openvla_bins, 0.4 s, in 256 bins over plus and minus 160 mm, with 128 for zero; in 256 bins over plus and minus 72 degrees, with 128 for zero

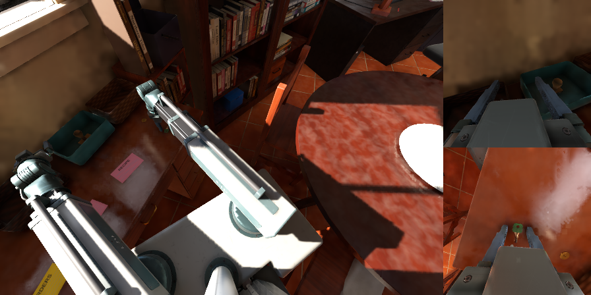R -279 -94 851, 0 51 86, -100 0 0, 42. L -690 16 620, -72 -28 64, 61 -68 40, 80. Camera 698, 0 -51 -86

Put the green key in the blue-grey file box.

128 129 130 128 128 128 134 128 129 130 128 128 128 255
